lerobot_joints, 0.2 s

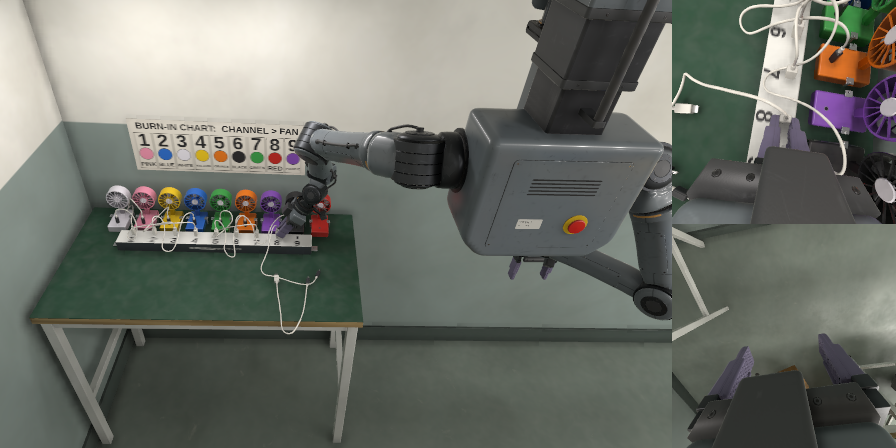R joints -25 26 -33 127 70 -97 -29, 219 -234 126, 0 0 -100, 0 -100 0, 94. L joints 69 39 -124 58 -55 -21 -153, 484 537 66, 3 53 -85, 100 -4 1, 15. Torso joints 597. Base. Camera -772 500 1133, 77 -9 -63, -7 -100 7
{"right_j1.pos": -24.5, "right_j2.pos": 26.2, "right_j3.pos": -33.0, "right_j4.pos": 127.1, "right_j5.pos": 70.4, "right_j6.pos": -96.7, "right_j7.pos": -29.5, "right_grip.pos": 100, "left_j1.pos": 69.3, "left_j2.pos": 39.0, "left_j3.pos": -124.1, "left_j4.pos": 57.8, "left_j5.pos": -54.6, "left_j6.pos": -20.6, "left_j7.pos": -153.1, "left_grip.pos": 16, "t1.pos": 597.1, "forward.pos": 0.0, "left.pos": 0.0, "turn_left.pos": 0.0}

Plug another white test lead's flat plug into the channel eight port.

{"right_j1.pos": -24.6, "right_j2.pos": 26.3, "right_j3.pos": -32.9, "right_j4.pos": 127.2, "right_j5.pos": 70.4, "right_j6.pos": -96.8, "right_j7.pos": -29.4, "right_grip.pos": 100, "left_j1.pos": 68.5, "left_j2.pos": 38.6, "left_j3.pos": -124.1, "left_j4.pos": 56.8, "left_j5.pos": -53.6, "left_j6.pos": -20.1, "left_j7.pos": -153.5, "left_grip.pos": 0, "t1.pos": 596.6, "forward.pos": 0.0, "left.pos": 0.2, "turn_left.pos": 0.0}
